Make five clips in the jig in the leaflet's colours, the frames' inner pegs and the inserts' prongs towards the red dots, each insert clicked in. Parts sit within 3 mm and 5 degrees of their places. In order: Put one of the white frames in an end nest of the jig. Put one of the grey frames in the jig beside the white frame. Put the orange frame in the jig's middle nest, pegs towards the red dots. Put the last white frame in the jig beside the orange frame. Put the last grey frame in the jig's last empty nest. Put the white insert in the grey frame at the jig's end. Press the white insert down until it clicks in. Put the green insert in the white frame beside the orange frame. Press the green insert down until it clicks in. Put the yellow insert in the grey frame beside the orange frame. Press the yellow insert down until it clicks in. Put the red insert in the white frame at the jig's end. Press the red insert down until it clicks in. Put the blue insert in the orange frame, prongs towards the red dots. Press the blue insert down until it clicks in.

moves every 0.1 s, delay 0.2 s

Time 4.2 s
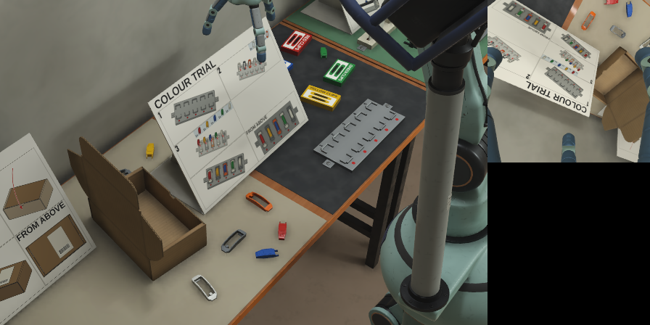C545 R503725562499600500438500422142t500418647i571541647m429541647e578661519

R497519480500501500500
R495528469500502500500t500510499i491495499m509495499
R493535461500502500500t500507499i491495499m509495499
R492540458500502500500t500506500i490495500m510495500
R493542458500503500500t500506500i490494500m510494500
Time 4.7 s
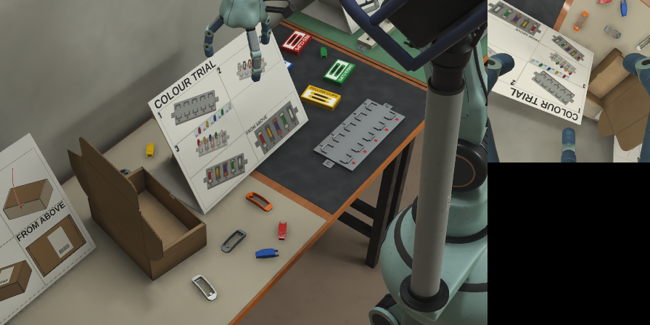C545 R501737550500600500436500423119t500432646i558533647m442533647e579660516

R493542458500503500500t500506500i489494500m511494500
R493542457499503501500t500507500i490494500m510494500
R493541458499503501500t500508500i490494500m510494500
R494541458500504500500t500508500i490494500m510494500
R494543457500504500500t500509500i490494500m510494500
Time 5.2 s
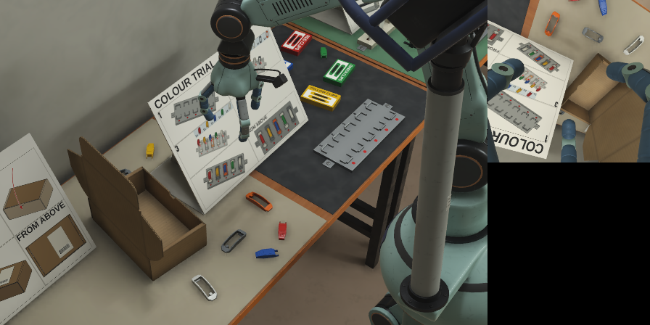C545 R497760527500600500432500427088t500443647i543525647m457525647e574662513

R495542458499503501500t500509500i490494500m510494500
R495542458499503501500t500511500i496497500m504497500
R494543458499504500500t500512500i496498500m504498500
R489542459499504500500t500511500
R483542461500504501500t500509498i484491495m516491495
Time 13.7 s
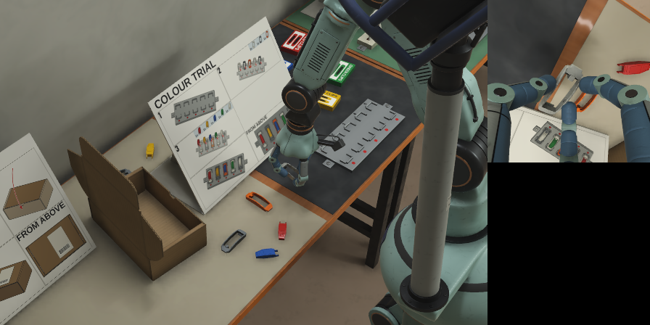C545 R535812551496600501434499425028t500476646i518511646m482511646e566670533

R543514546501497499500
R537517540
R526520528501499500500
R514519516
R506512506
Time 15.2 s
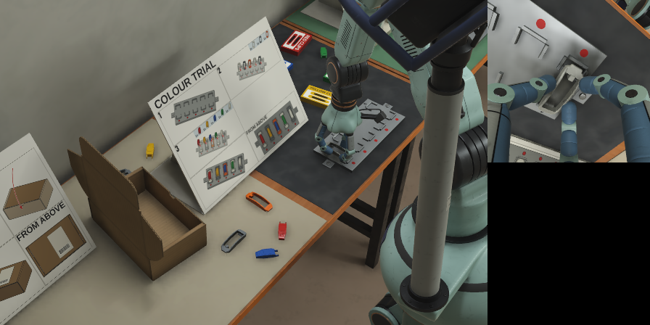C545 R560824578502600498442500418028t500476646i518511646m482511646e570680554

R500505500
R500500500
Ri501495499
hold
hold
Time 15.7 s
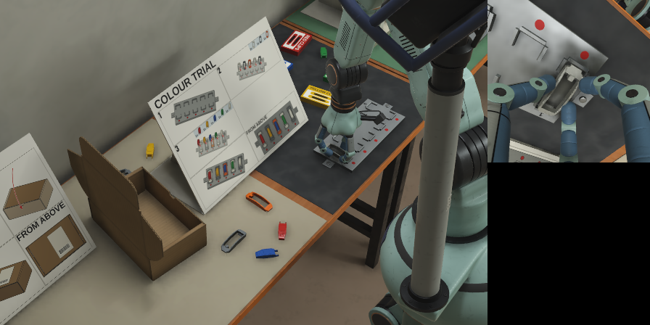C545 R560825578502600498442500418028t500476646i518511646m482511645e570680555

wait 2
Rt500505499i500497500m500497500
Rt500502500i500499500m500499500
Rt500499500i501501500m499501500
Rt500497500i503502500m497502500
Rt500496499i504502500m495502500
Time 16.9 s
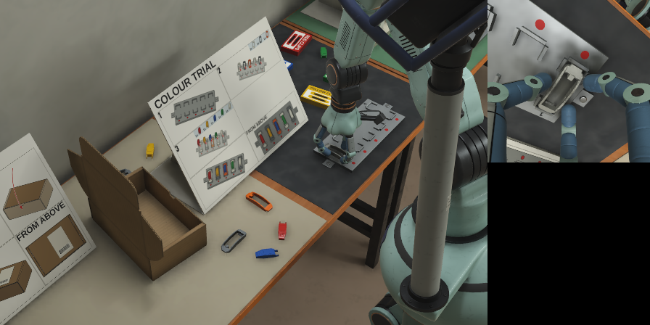C545 R560825578502600498442500418039t500471646i523514646m477513646e570680555

R500489500
R500489499502500503500
R500492500503500505500
R501496500503500503500i501500500
hold
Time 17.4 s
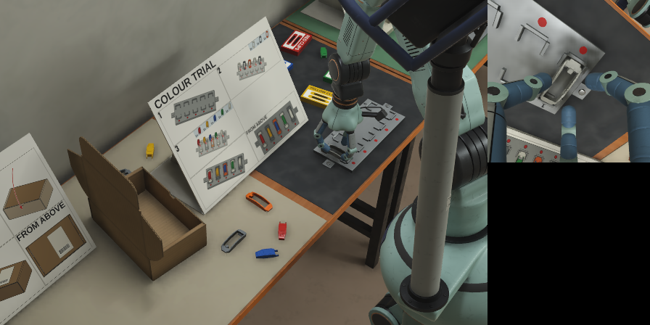C545 R560821578498600501442500418041t500471646i525515647m475514646e573677551

R500500500500500500500
hold
Rm499501500
R499497500t500495500i504503500m495503500
R496486497500497500500
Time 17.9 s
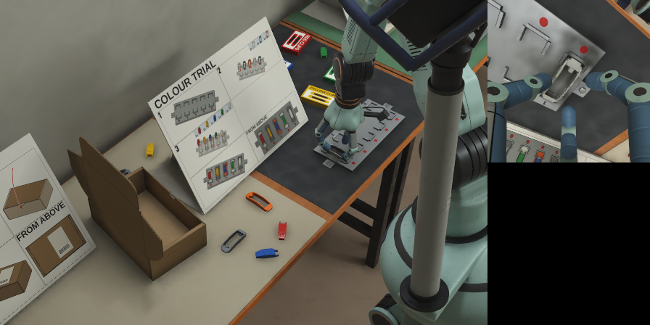C545 R560821578497600502442500418042t500471646i525515647m475514646e573676551

R491476491500494500500
R479475478500487499500
R467479466500480499500i501500500
R460487460500475499500
R458493458500472499500
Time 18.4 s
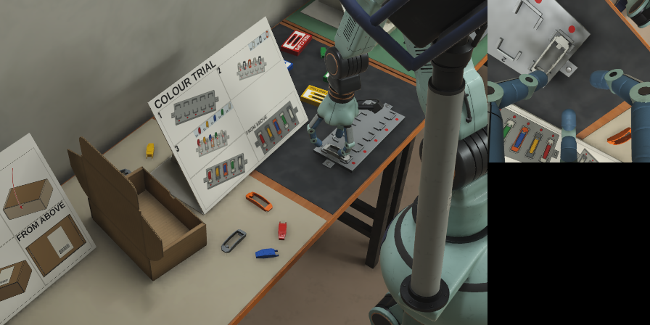C545 R552810569498600502459501409052t500466646i529517647m471517647e574669539

R457497456499469499500
R458499456499468500500
R458501457499468500500
R458501457499468500500
R457502457499468500500
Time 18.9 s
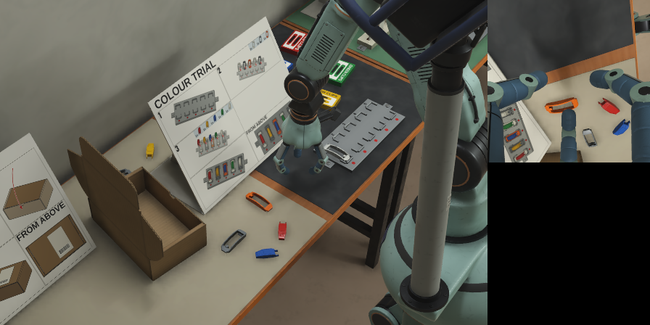C545 R529808546499600502514502401052t500466646i530517647m470517647e564669527

R458503456499468499500
R458505456499470499500
R458510457499472500500
R462520461498476500500
R469528468498481500500
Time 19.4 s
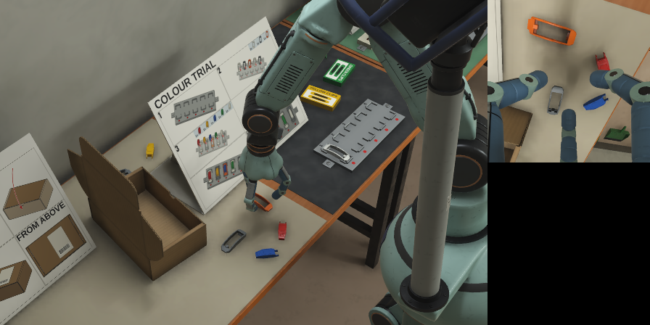C545 R506811522500600501566501425052t500466646i530517647m470517647e551674517

R481530481499489501500
R492525493
R499514498
R500505500
hold
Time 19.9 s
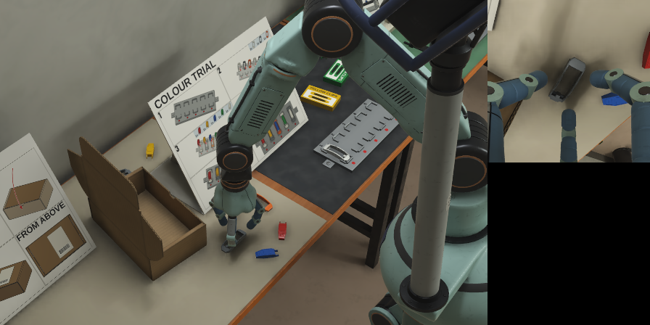C545 R498823513500600500578500438052t500466646i530517647m470517647e539684514

hold
R500501500
R500502498500499500500
R500504497
R500504497
R500504497
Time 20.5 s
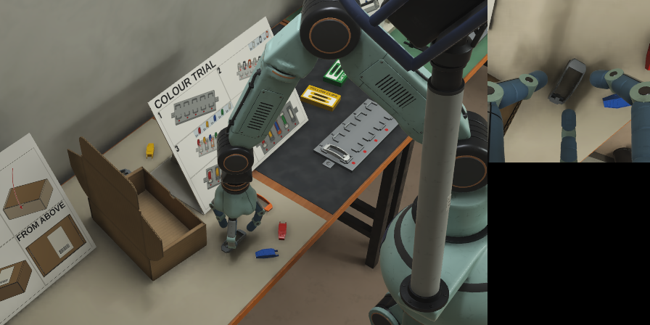C545 R498824513500600500579500438052t500466646i530517647m470517647e538685514

R501505496
R501505497
R500505498
R500505500
R500506500500499500500
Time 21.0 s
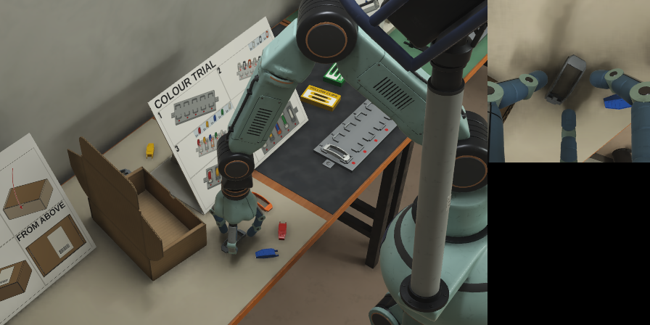C545 R498826511500600500579500438052t500466646i530517647m470517647e536687513

R500506500
R500506500
R500505500
R500500500
hold
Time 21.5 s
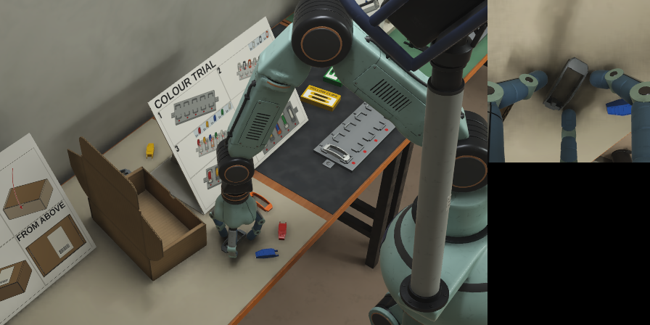C545 R498829511500600500579500439052t500466646i530517646m470517646e535688513

hold
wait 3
Rt500504500i496498500m504498500
hold
Ri496498500m504498500
Rt500504500i496498500m504498500
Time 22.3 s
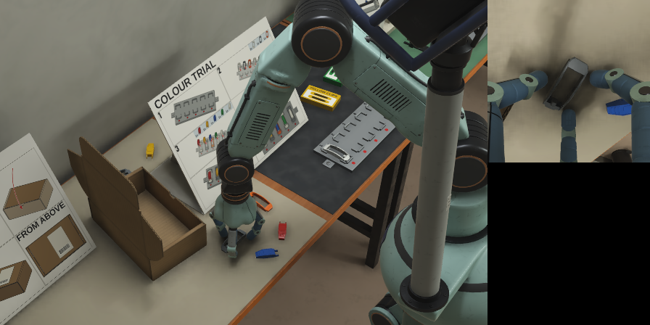C545 R498829511500600500579500439049t500468646i528516647m472516646e535688513

Ri496498500m504498500
Rt500504500i496498500m504498500
Rt500504500i496498500m504498500
Ri496497500m504498500
Rt500501500i496497500m504498500
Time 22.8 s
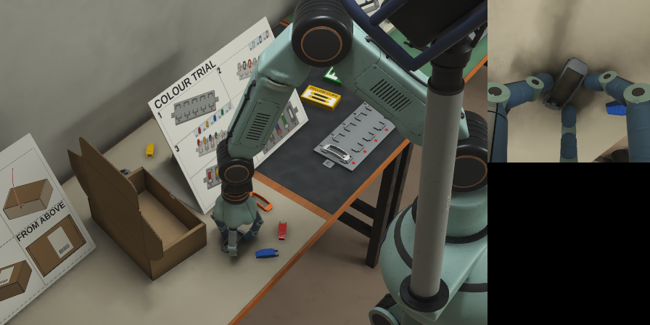C545 R498829511500600500579500439037t500474646i523513647m477513646e535688513

Rt500499500i495497500m499500500
Rt500502500i497498499m502498499
Rt500506498i494496497m506496497
Rt500507498
Rt500507498m505496498
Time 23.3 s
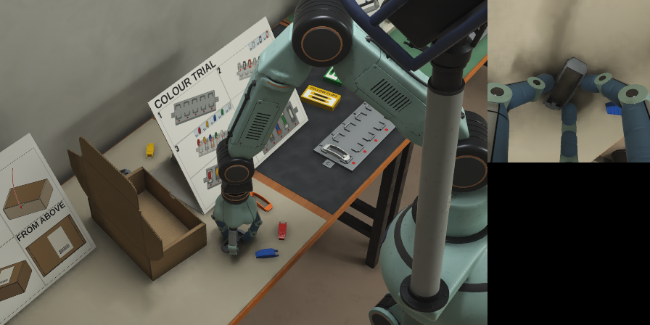C545 R498829511500600500579500439032t500474647i519512647m480512646e535688513

Ri499496499m502496499
Rt500506498m500495499
Ri500495499m500495500
R500497500
R501485501i497497498m503497498
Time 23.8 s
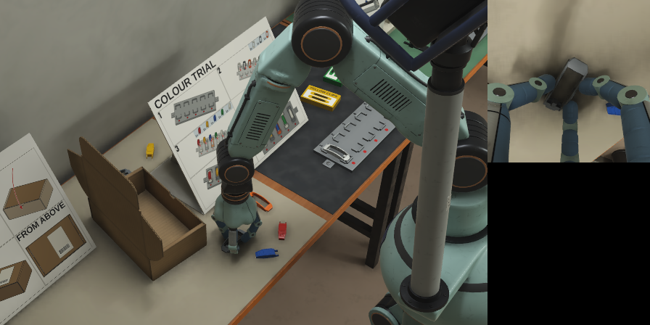C545 R498829511500600500579500439027t500475646i516511645m484511645e535688513

R503473504500505500500
R510467512500519500500
R518468520500533500500
R523475526500541500500
R525484529500544500500
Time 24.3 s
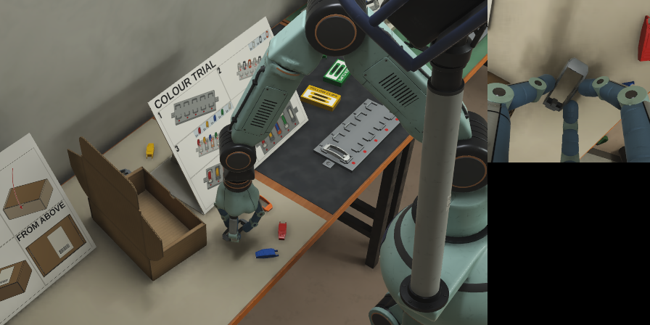C545 R501817514500600500566500425025t500475646i515511644m486511644e546678515

R525491529500545499500
R524494528500545499500
R524496527500545499500
R523497526501545500500
R522497525501545500500
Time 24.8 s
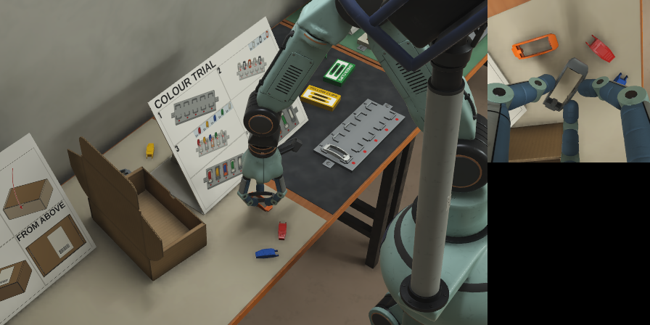C545 R514810530500600499488499401025t500475646i515511644m486511644e556672522

R522498525500546499500
R522498525500546499500
R522499525500547500500
R521499524501546500500
R521499523501545499500
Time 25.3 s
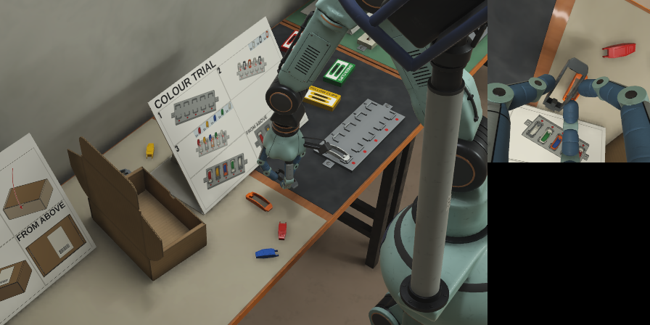C545 R526809544500600499416499445025t500475646i515511644m486511644e563669527

R521499523500546499500
R521500524500546500500
R521500524501546500500
R521500525501546499500
R522501525500545499500
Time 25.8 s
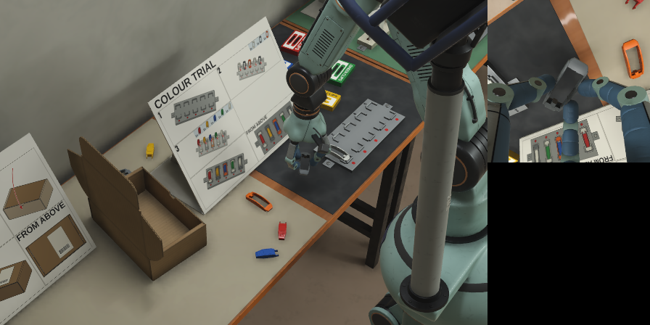C545 R538809557499600500404500529025t500475646i515511644m486511644e569669533

R522501525500546500500
R523501526501547500500
R524501526501546499500
R524502527500545499500
R525504528500545500500
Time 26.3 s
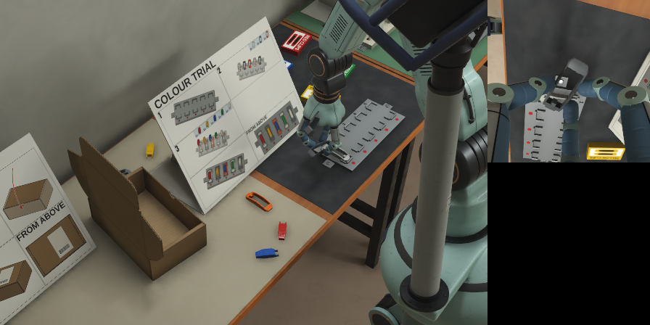C545 R550809571500600500460500592025t500475646i515511644m486511644e574670539

R526506530501545500500
R527509530501544499500
R526517529500540499500
R522524525500533500500
R514526516501519500500
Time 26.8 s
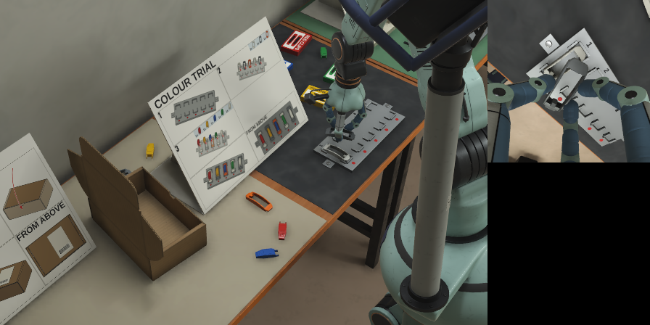C545 R564813586500600499542501591025t500475646i515511644m486511644e578674551

R507523507
R502513501
hold
R500500499
hold
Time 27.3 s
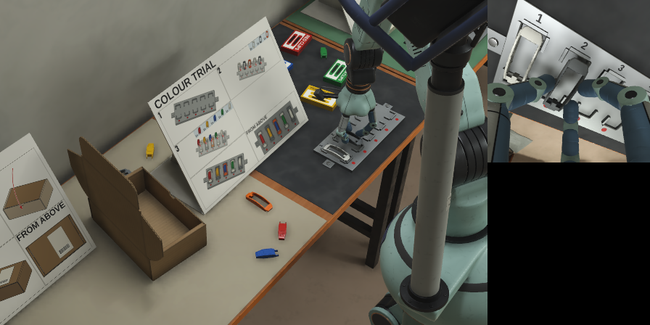C545 R569823593500600500563500578025t500475646i515511644m486511644e578681560

R500501500
R499502500
R499504500
R499505500i499496500m500496500
R500506500
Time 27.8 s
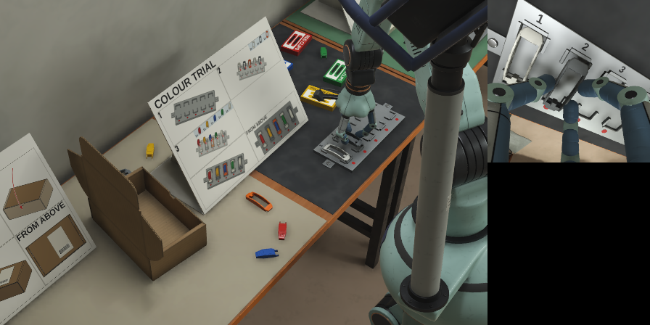C545 R569824592500600500562500578025t500475646i515511644m486511644e577681560

R500506499
R500505500
R500505500
R500505500
R500500500
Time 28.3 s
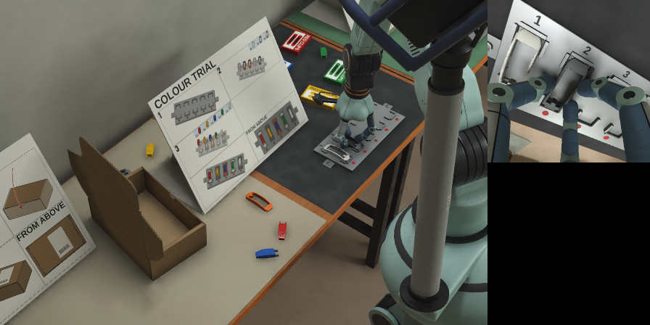C545 R569826592500600500562500578024t500475646i514511644m486511644e577683562

hold
hold
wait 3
Rt500503499i500498500m501498500
Rt500501500i500499500m500499500
Rt500498500i502501500m498501500
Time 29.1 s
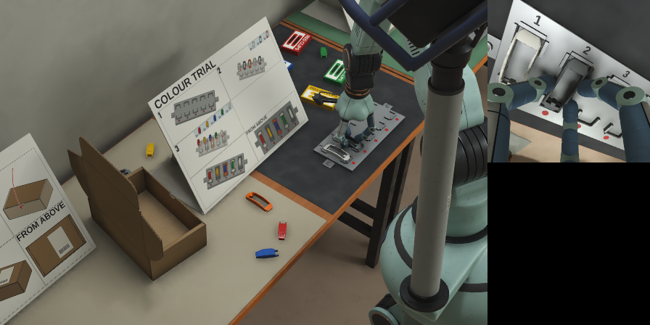C545 R569826592500600500562500578024t500475647i514511645m486511645e577683562

Rt500496500i504502500m496502500
Rt500496499i505503500m495502500
Rt500497500
Rt500501500i504502501m495502501
Rt500501500i504502501
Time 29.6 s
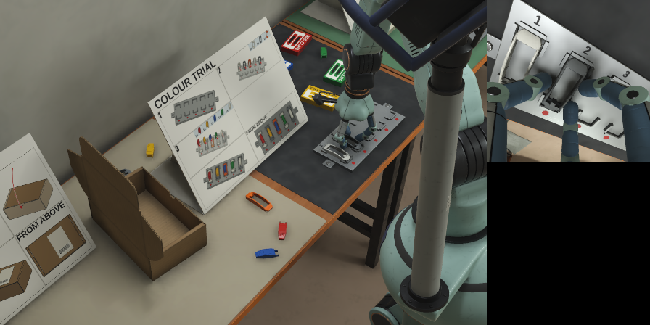C545 R569826592500600500562500578031t500470646i516513644m484512644e577683562

R500498500m495502502
R500492499m495503502
R501488499i501500500
R501487500i503500501m497501501
R500491501i504500501m497500501
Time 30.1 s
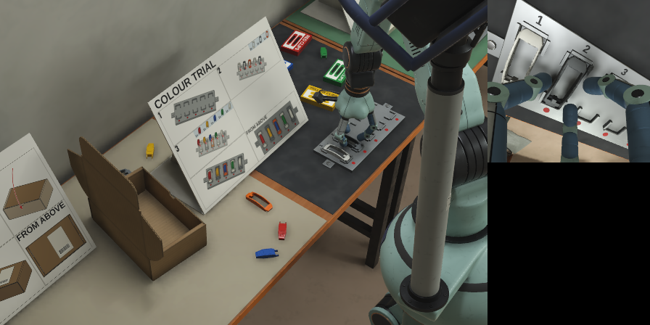C545 R569823592500600500562500578037t500471646i520515645m479514645e577681560

Ri504500501
R500499500i503500501m498500500
Rm498500500
hold
R498495499t500495500i505503500m495503500
R495484497500501500500
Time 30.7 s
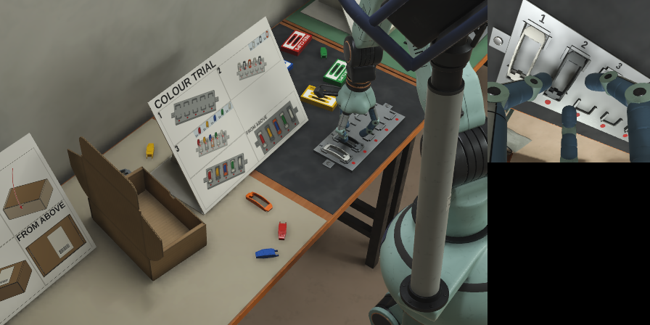C545 R569821592500600500562500578041t500471646i525515646m475514646e578679558

R487477490i504502500
R474478478
R463483469500501499500
R457490465
R454496463500501500500
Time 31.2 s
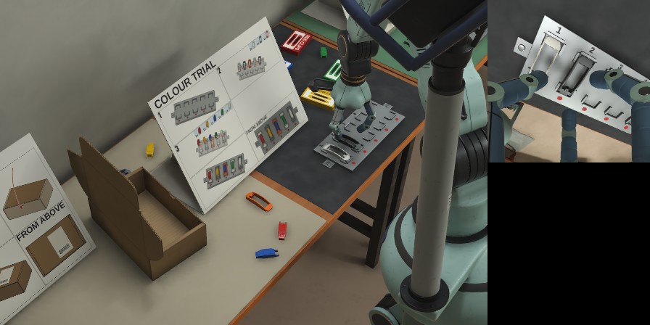C545 R561812586500600500563500578052t500466646i529517646m471517646e576672546

R454499462499502501500
R453500462499502501500
R454501463
R454503462499501501500
R454504462499502501500
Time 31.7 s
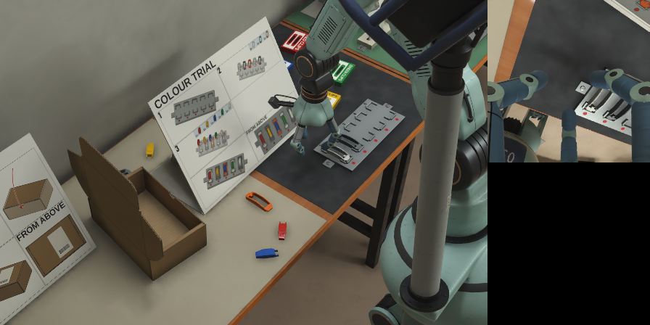C545 R536810565501600501565499576052t500466646i529517646m471517646e565672536

R458510465
R464521470
R473528478500501501500
R486527489
R495520496
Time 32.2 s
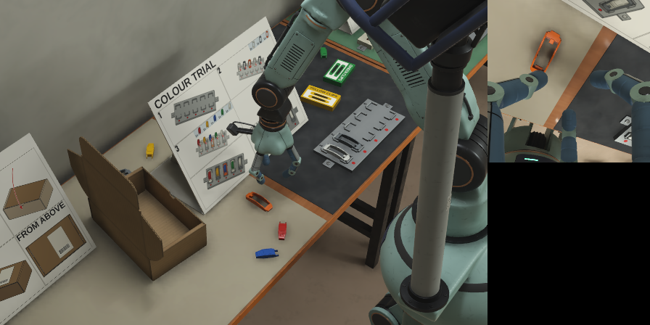C545 R514816547501600500567499574052t500466646i529517646m471517646e551679530

R500510499
hold
hold
R500500501
R500501500
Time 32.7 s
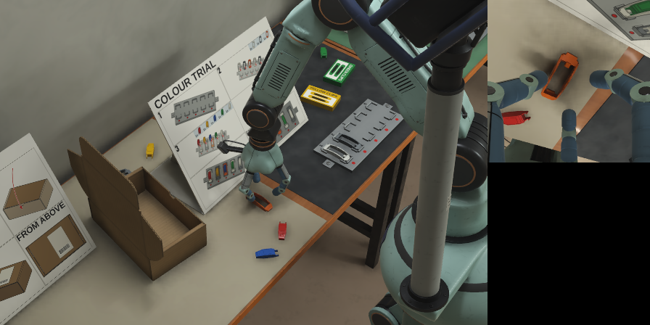C545 R512823545500600500567500574052t500466646i529517646m471517646e547682531

R500503499
R500505497
R499505497500499500500
R499504497
R500505497
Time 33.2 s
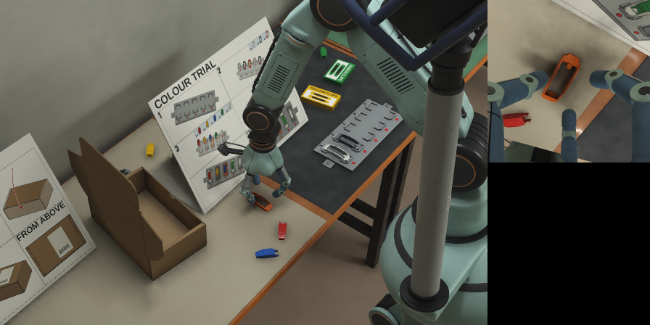C545 R512825544500600500567500574052t500466646i529517646m471517646e545683532

R500505498
R500505499
R500506500
R500506500
R500505500
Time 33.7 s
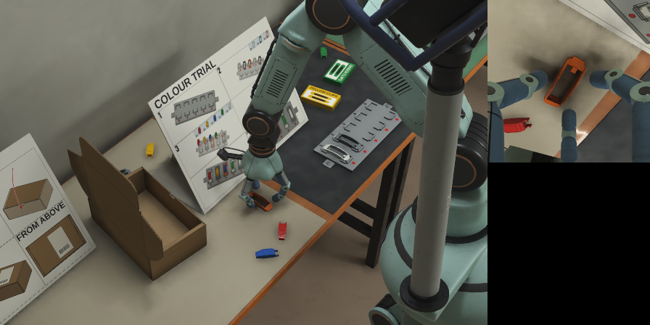C545 R512828543500600500567500575052t500466646i529517646m471517646e544685532

R500505500
R500506500
R500500500m500500501
hold
hold
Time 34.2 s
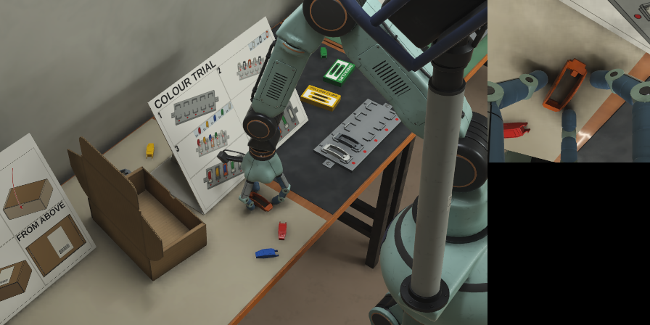C545 R512829543500600500567500575052t500466646i530517646m471517646e543686532

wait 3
Rt500504500i496498500m504497500
hold
Rt500504500i496498500
Rt500504500i496498500m505497500
Rt500504500i496498500
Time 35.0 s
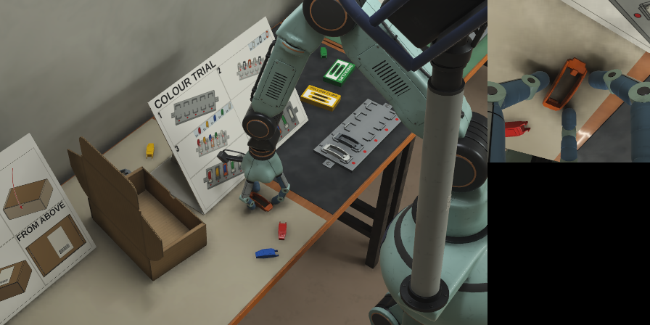C545 R512829543500600500567500575046t500469646i527516646m473516647e543686532

Rt500504500i496498500m505497500
Rt500504500i496497500m505497499
Rt500504500i496497500m505497499
Rt500499500i496497500m505497500
Rt500499500i501500500
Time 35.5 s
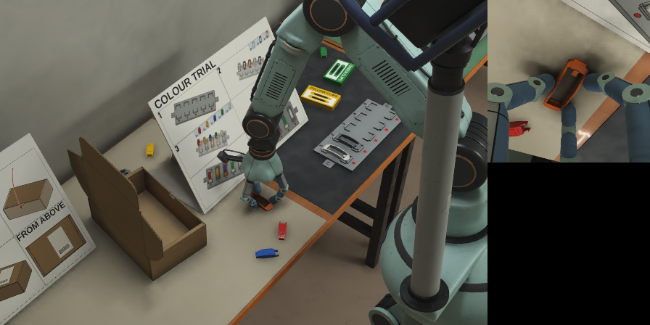C545 R512829543500600500567500575035t500475646i521513647m478513647e543686532

Rm504497500
Rt500503499i498498499m502498499
Rt500506498i492495497m506496497
Rt500507498i491495497m506495497
Ri494496498
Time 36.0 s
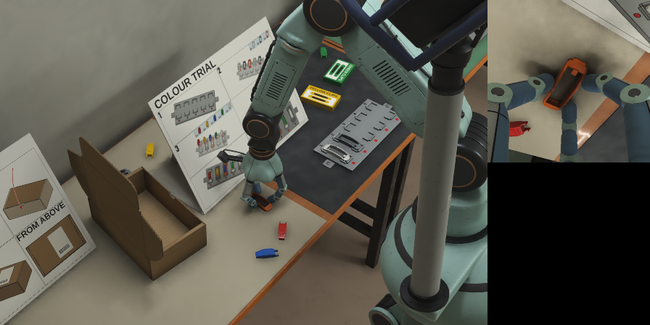C545 R512829543500600500567500575030t500474646i519511646m482511646e543686532

Ri499497499
Ri501496500m501496499
Rm500496499
hold
R500494500
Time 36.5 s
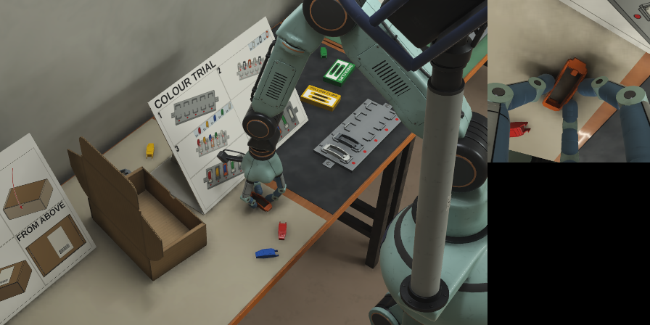C545 R512829543500600500567500575025t500474647i515511645m485510645e543686532

R501482500500499500500i497497498m502497498
R505471504500492500500
R514465512500478499500
R521468520500467499500
R528477525499461500500
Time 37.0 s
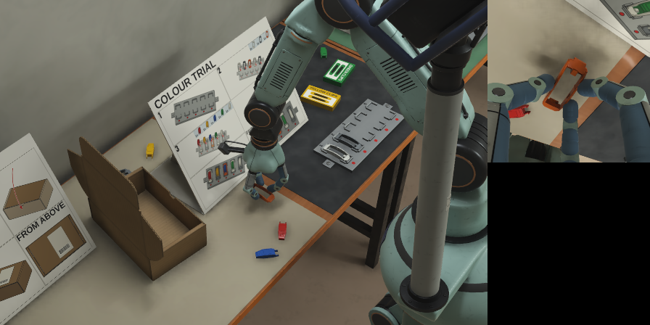C545 R515818546500600500554500584024t500474647i514511645m486510644e551678530

R531486528499457500500
R531492528500456499500
R529495527501456499500
R529497525500456500500
R529497525500455500500
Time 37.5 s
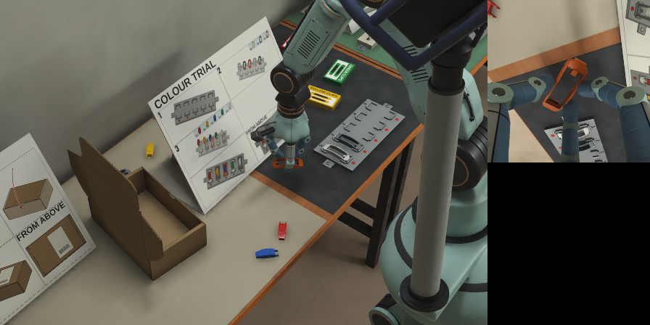C545 R530810560500600500480500598024t500474647i514511645m486510644e564672534

R528498525500454499500
R528499525500454499500i500496500m501496500
R527500525501455500500
R528500525501455500500
R528501524500456499500
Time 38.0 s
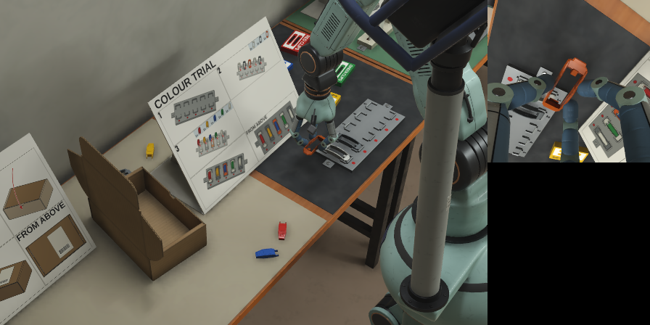C545 R546809574499600500413499550024t500474647i514511645m486510645e571671540

R529501525500456499500i498497499m501497499
R530502526500456500500
R530503527501456500500
R531505528501457500500
R532512528500458499500
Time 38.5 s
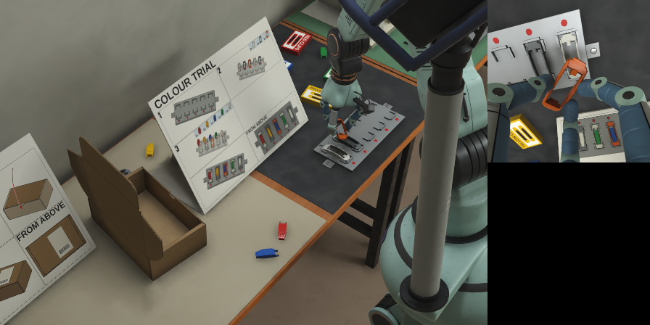C545 R562810588499600500405499470024t500474647i514511645m487510645e578672548

R529521526500461499500
R522527520501470500500
R512526510501485500500
R505520503
R501510500
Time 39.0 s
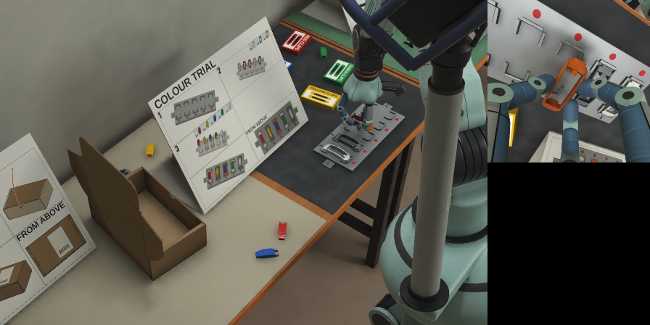C545 R575821599499600500437499422024t500474647i514511645m487510645e582681561

hold
hold
hold
R499502500
R499504501
R499505501
